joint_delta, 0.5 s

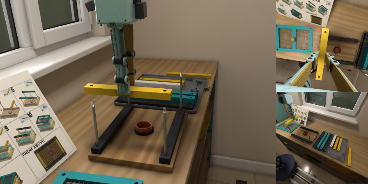R joints -10 23 136 -3 21 -19, 531 81 253, 1 -2 -100, 52 -85 2, 29. Torso joints 252. Base. Camera -1 492 492, 71 -60 -37, -66 -75 -5

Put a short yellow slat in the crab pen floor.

R502520504526480474483 B500500500
